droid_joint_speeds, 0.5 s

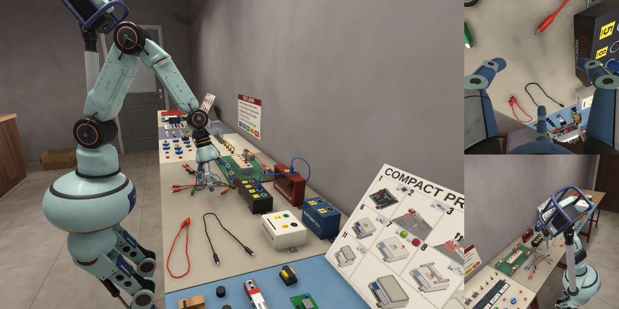R joints 20 18 124 -27 18 55, 401 -196 89, 18 -25 -95, 62 -73 31, 123, tips 0 -70 147, 60 35 147, -59 35 147. Torso joints 287. Base. Camera 242 -1034 499, 25 91 -33, 96 -27 -1

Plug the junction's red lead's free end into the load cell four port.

[-0.06, -0.02, -0.07, 0.16, 0.12, -1.10, 0.39, 0.000, 0.023, 0.001, -0.035, -0.020, 0.001, 0.035, -0.020, 0.000, 0.000, 0.000, 0.000, 0.000]
